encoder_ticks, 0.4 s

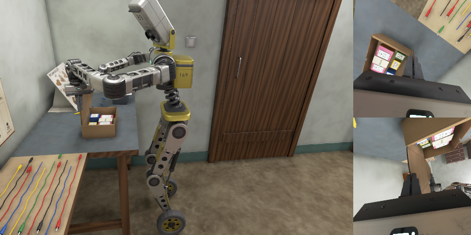R joints 59 63 -74 99 134 -39 -71, 483 -156 184, 27 85 -45, -95 30 -1, 2. L joints 83 42 -78 94 85 -98 -19, 477 195 206, 1 0 -100, 95 33 1, 2. Torso joints 448. Base. Camera 193 1317 657, -17 -89 -41, -99 16 5
2725,2769,1205,3174,3569,1603,1237,2,2993,2524,1161,3123,3014,937,1829,2,448,0,0,2048

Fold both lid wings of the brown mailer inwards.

2791,2840,1047,3341,3409,1896,1430,0,2990,2555,1149,3211,2988,974,2041,0,449,0,0,2048
